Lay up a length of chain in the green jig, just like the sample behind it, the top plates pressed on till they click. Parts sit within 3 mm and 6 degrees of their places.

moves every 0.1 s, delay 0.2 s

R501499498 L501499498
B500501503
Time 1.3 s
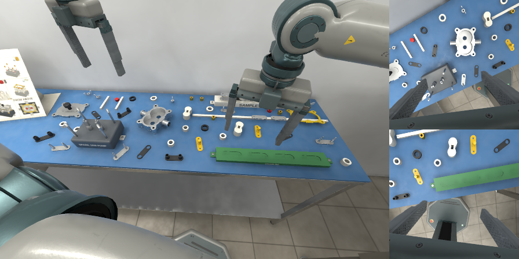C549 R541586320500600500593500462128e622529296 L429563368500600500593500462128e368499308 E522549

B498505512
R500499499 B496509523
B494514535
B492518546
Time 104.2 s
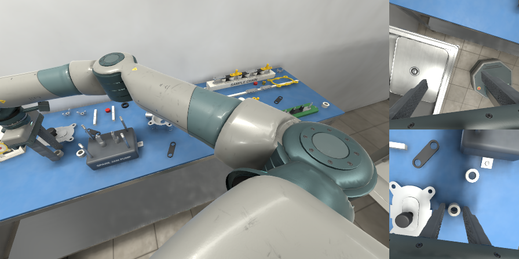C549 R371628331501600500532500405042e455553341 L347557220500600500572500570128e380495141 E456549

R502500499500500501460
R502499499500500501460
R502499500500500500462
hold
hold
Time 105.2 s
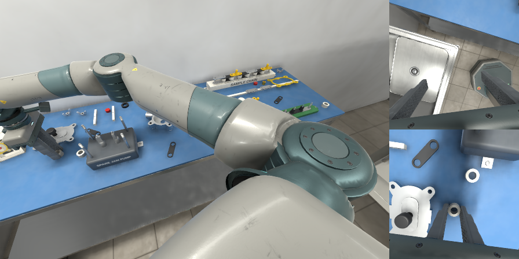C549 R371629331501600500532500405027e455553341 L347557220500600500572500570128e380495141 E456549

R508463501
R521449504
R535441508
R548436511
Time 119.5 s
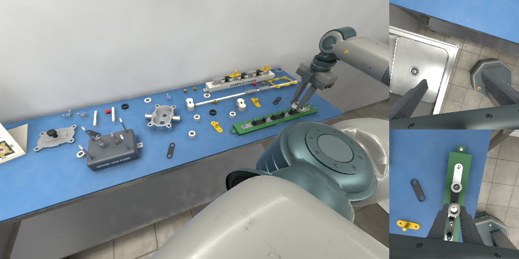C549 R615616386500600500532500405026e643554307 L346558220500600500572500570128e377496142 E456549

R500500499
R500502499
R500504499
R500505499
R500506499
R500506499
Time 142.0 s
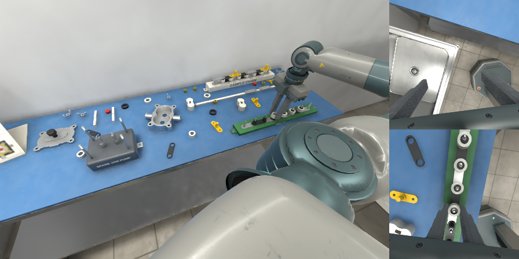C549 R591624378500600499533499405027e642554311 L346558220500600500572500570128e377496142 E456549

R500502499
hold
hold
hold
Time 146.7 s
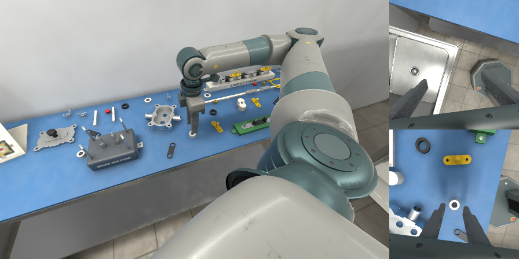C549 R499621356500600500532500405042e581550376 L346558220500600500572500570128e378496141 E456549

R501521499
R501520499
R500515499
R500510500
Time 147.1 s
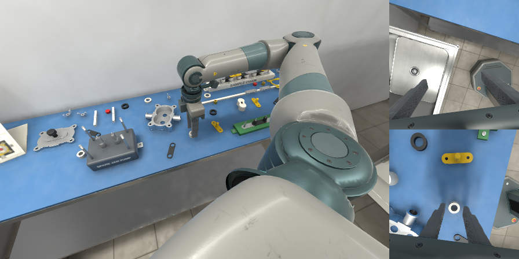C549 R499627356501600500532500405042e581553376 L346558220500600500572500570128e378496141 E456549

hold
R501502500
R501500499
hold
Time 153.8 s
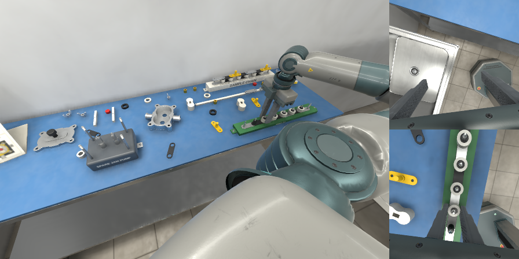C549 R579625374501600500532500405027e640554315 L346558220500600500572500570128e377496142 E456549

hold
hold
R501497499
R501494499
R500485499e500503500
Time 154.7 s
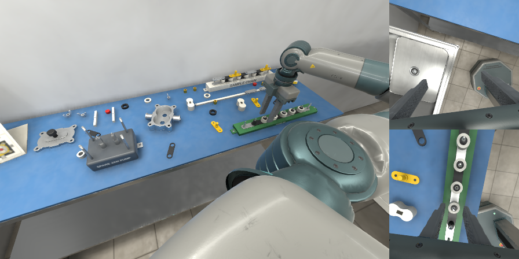C549 R578619373500600500532500405042e640555316 L346559220500600500572500570128e377497142 E456549

R431478483e475496553
R422482481
R419486480
R418486479
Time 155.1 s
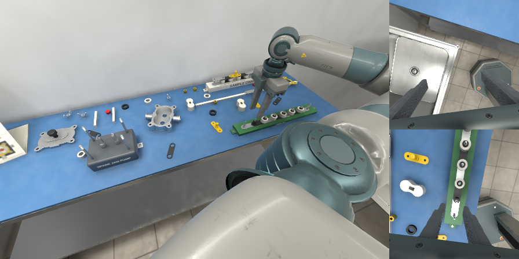C549 R554609368501600500532500405042e633553331 L346558220500600500572500570128e377496142 E456549

R418487479
R418487479
R417487480
R417486480e415487561
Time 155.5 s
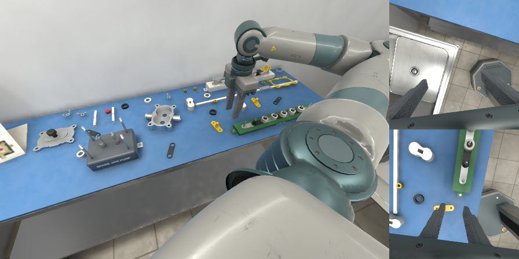C549 R527605362501600500532500405042e613549355 L346558220500600500572500570128e378496141 E456549

R417486480e410486554
R418486479e407483545
R418486479e405484537
R418486479e404484528
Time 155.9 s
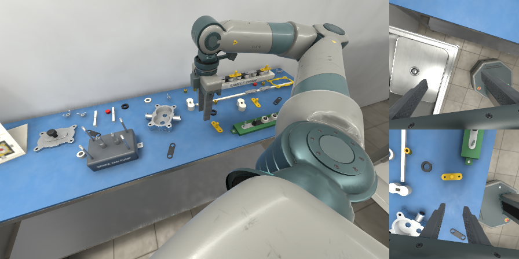C549 R499600355501600500532500405042e584544375 L346558220500600500572500570128e378496141 E456549

R418486480e405485520
R419487480e406486513
R419486480e407486505
R418486480e410487499
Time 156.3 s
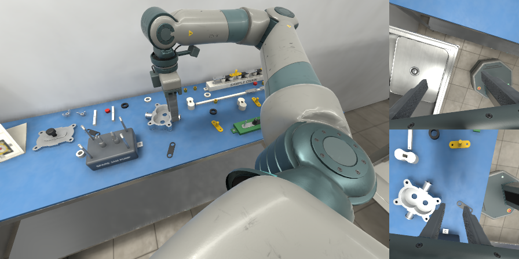C549 R475596350501600500532499405042e552538383 L347557220500600500572500570128e378496141 E456549

R419488480e413489492
R418489481e416491487
R418493481e418493482
R418496481
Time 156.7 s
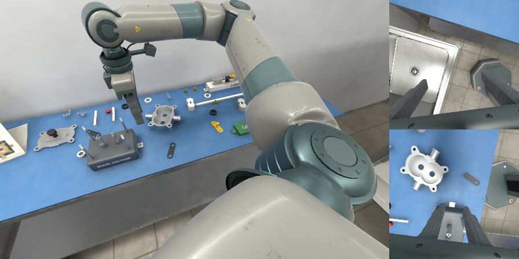C549 R444592342502600500532499405042e522535381 L347558220500600500572500570128e378496141 E456549

R418499481
R418500481
R418501482
R425510484
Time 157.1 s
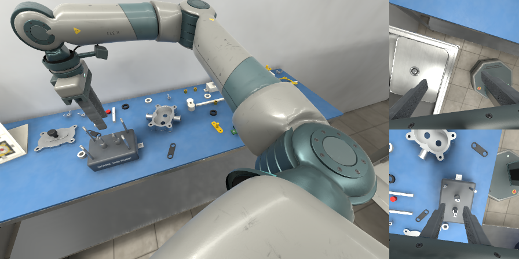C549 R420592336502600500532499405042e496534372 L347559220500600500572500570128e378497141 E456549

R438525487
R455542491
R471555495
R484558498
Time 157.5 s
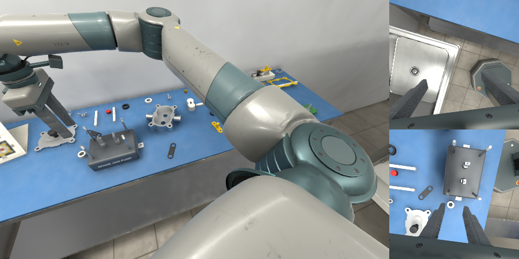C549 R398599331502600500532499405042e476538361 L347559220500600500572500570128e379497141 E456549

R493552500
R498538501
R500524501
R501513500
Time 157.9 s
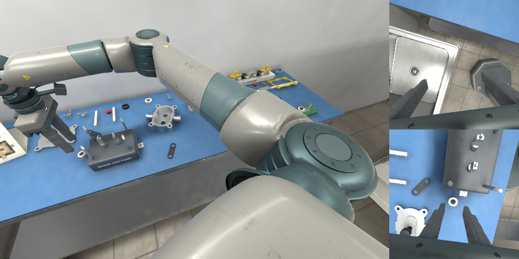C549 R393618330501600500532499405042e473548359 L347559220500600500572500570128e379497141 E456549

hold
hold
hold
hold
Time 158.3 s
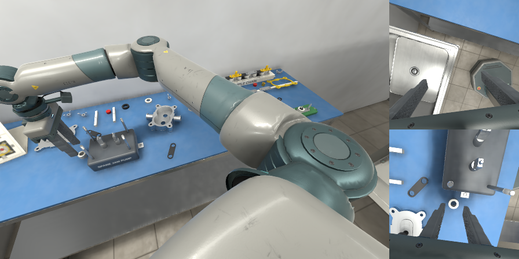C549 R393620330501600500532500405042e473550359 L347559220500600500572500570128e379497141 E456549

hold
hold
R503498501
hold
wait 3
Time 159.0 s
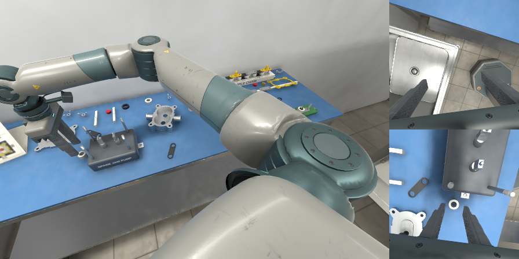C549 R393620331501600500532500405042e473550360 L347559220500600500572500570128e379497141 E456549

R501503500
R501508500
R502515500
R502520500
R502522500
R501521500
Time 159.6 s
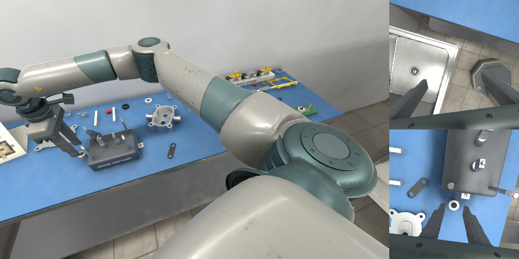C549 R393624331501600500532500405042e473552359 L347559220500600500572500570128e379497141 E456549

R501516500
R501510500
R501504500
R502501500
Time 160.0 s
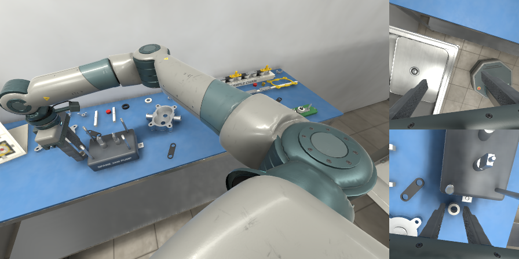C549 R393630331501600500532500405042e473556359 L347559220500600500572500570128e379497141 E456549

hold
hold
R501499500500500500460
R501499500500500500460
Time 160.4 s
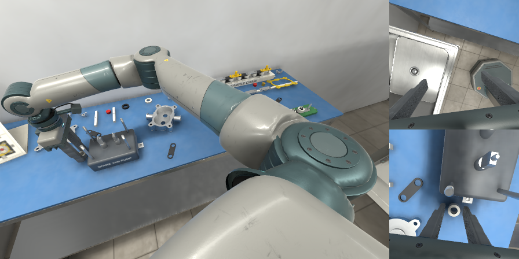C549 R393631331501600500532500405042e473556359 L347559220500600500572500570128e379497141 E456549

R501499500500500500460
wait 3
R502497500
R502494500
R501483500
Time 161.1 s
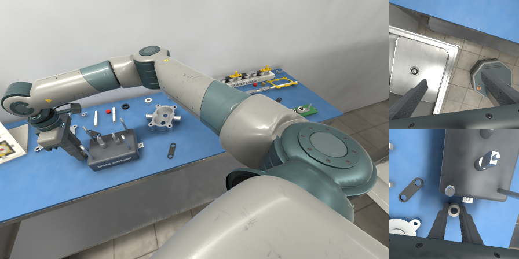C549 R393631331501600500532500405025e473556359 L347559220500600500572500570128e379497141 E456549

R501469500
R502451500
R505435500
R511425502
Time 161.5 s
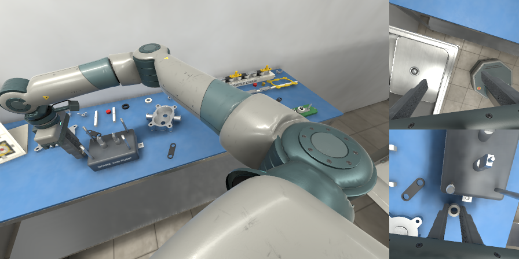C549 R393622331501600500532500405025e473552359 L347559220500600500572500570128e379497141 E456549

R519422503
R533434507
R552455511e541474524
R568476515e555485532
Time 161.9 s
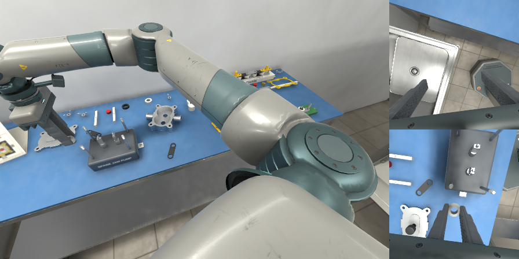C549 R397601332500600500532500405025e478538362 L347559220500600500572500570128e379497141 E456549

R580490518
R586496519
R588499518
R588502518
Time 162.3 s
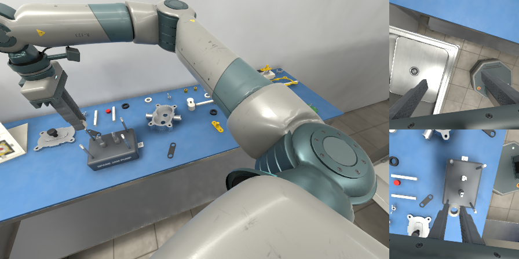C549 R421591337499600501533501405025e498533373 L347558220500600500572500570128e379496141 E456549

R587504518
R588508518
R588512519e587511512
R588514519
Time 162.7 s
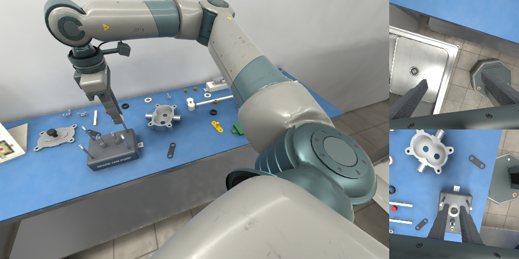C549 R446591343500600501532501405025e525535382 L347558220500600500572500570128e379496141 E456549

R587515518
R587515518
R587515518
R586514518
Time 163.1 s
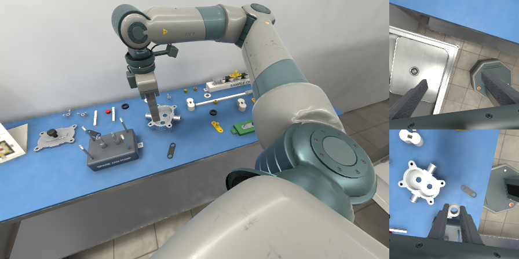C549 R478597350500600500533500405025e555540382 L347558220500600500572500570128e378497141 E456549

R586514518
R586514518
R586514518
R586514517
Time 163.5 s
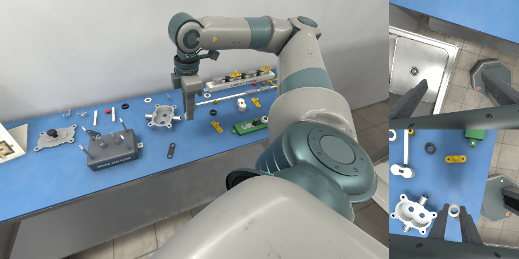C549 R506602356500600500533500405025e589546372 L347558220500600500572500570128e378497141 E456549

R585513518
R585513517
R585513518
R582512517
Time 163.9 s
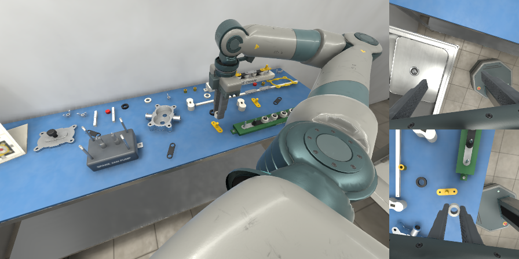C549 R534606362500600500533500405025e618549351 L346558220500600500572500570128e378497141 E456549

R577511516
R564512513
R548514509
R530514506
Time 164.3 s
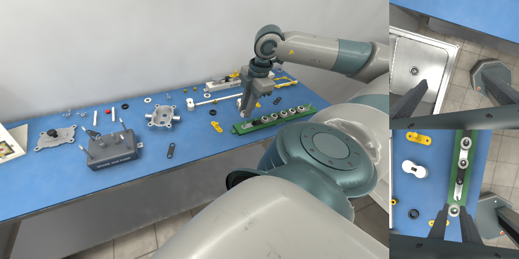C549 R560611368500600499532499405025e634549328 L346558220500600500572500570128e377496142 E456549

R515512503
R505508501
Re500521499
Re500522500
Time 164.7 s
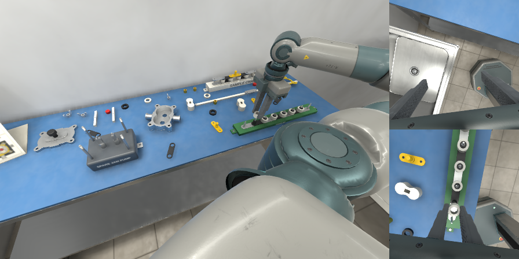C549 R567615370501600500533499405025e637548323 L346558220500600500572500570128e377496142 E456549

Re500521500
Re500518500
Re500517500
Re500517500
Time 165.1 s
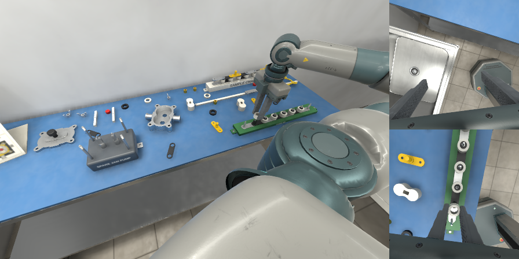C549 R567616370501600500532500405025e637549323 L346558220500600500572500570128e377496142 E456549

Re500517500
R500499499
R499499498
hold
Re500516500
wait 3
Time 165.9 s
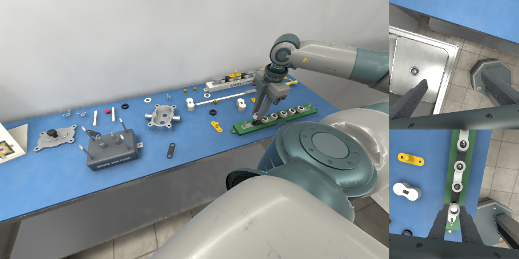C549 R567616369501600500532500405025e637550323 L346558220500600500572500570128e377496142 E456549

R501500499e499512500
R501502499e499513501
R501503500
R501505499
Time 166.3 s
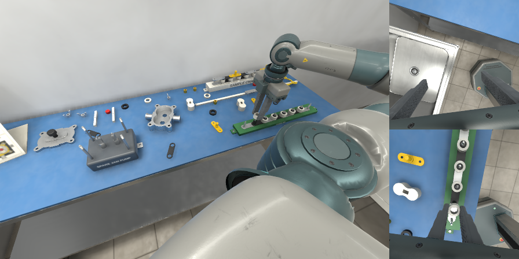C549 R567616369501600500532500405025e637553323 L346558220500600500572500570128e377496142 E456549

R501505499
R500506499
R501506499
R500506499
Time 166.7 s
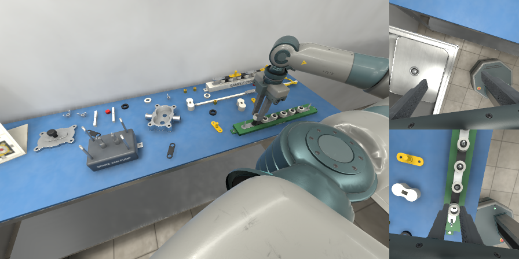C549 R567617369501600500532500405025e637554323 L346558220500600500572500570128e377496141 E456549

R501506499
R500506499
R501506499
R500506499
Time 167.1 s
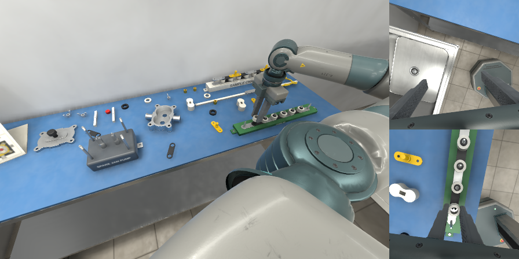C549 R567620369501600500532500405025e637553323 L346558220500600500572500570128e377496141 E456549

R500506499
R500506499
R501506500
R501506500
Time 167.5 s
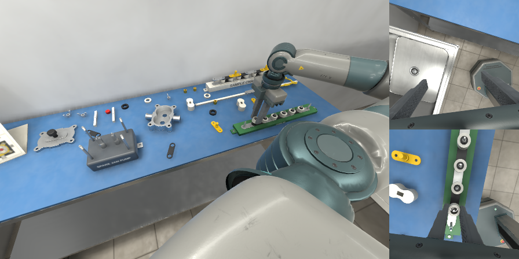C549 R567622369501600500532500405025e637553323 L346558220500600500572500570128e377496142 E456549

R501506500
R500505499
R500504499
hold
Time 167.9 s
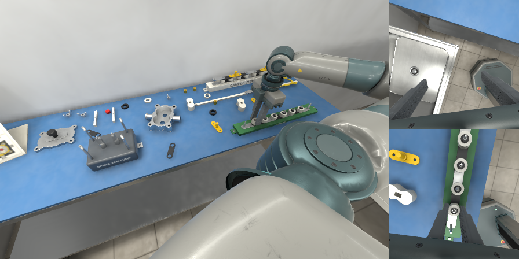C549 R567624370501600500532500405025e637553323 L346558220500600500572500570128e377496142 E456549

hold
hold
R501499499500500500511
hold
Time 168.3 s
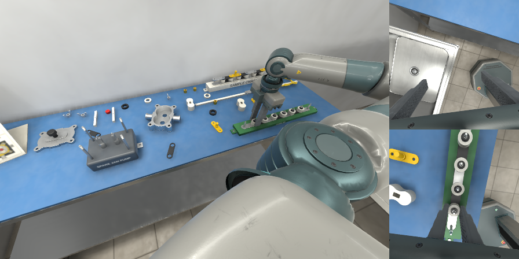C549 R567625370501600500532500405025e637553323 L346558220500600500572500570128e377496142 E456549

hold
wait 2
R500496499
R500491499
R498479499e500503501
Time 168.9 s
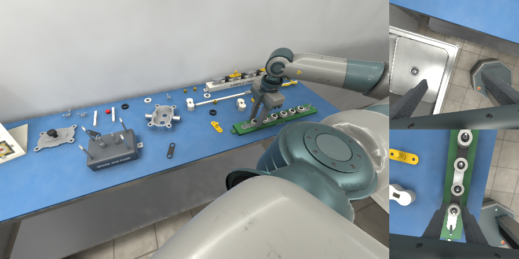C549 R567625370501600500532500405036e637553323 L346558220500600500572500570128e377496142 E456549

R494468499
R477464498500502500500
R457467496500504500500
R437475495500507500500
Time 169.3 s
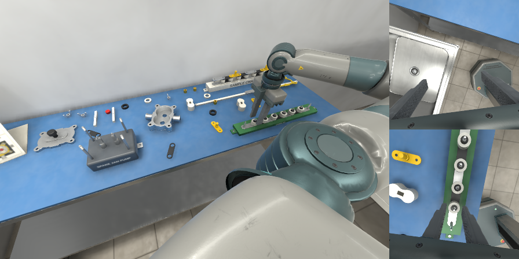C549 R565617370501600500532500405036e636554325 L346558220500600500572500570128e377496142 E456549

R424481495500509500500
R418484494500509500500
R416485493500509501500
R416485493500509501500
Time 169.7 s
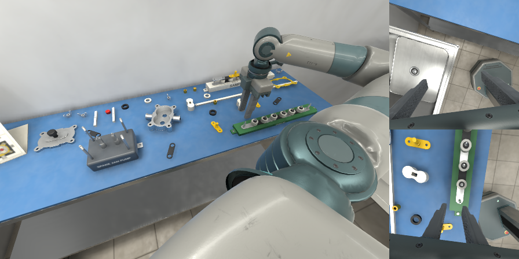C549 R542609368501600500523500403036e623551346 L346558220500600500572500570128e377496142 E456549

R416486492500510501500
R416486493500510501500
R416486493500510501500e412489549
R416485493500509501500e411486541
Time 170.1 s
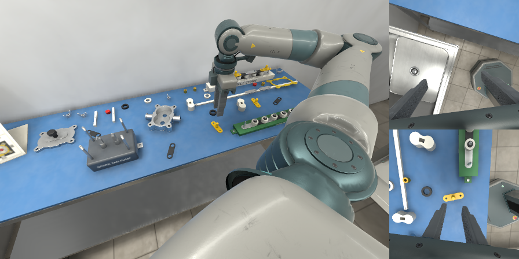C549 R514605366501600500513500401036e597548368 L346558220500600500572500570128e378497141 E456549

R416485493500509501500e410484534
R416485493500509501500e410485526 Le500500501
R416485493500510501500e410486519
R416487493500510501500e412489512
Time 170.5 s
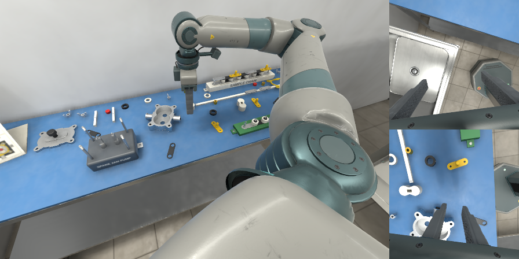C549 R486601364501600500502500400036e568544380 L346559220500600500572500570128e378497141 E456549

R416485494501509501500e413487506
R416486494501509501500e415489500
R417486494501509501500e416488494
R417491494501509501500e418491489
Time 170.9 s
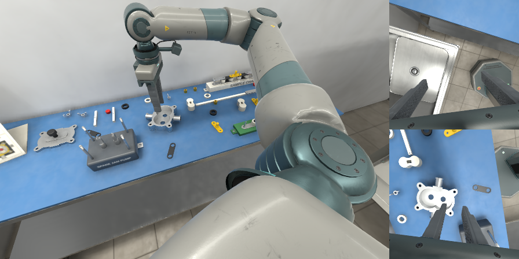C549 R457596362501600500491500400036e538539383 L347558220500600500572500570128e378496141 E456549

R419498495501509501500
R422513495500509501500
R425528496500509501500
R427539496501508501500
